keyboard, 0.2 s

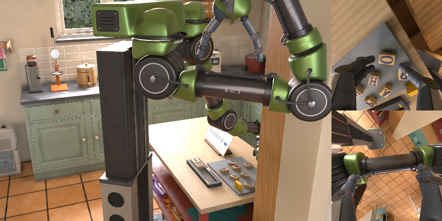R 157 157 858, 0 100 0, 96 0 -27, 126, tips 0 -75 146, 12 74 147, -12 74 147. L 470 906 1562, 0 100 2, -38 2 -92, 51, tips 0 35 145, 12 -34 147, -12 -33 147. Base. Camera 1791, 0 33 94, 100 1 0

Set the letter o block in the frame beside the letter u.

L> f2
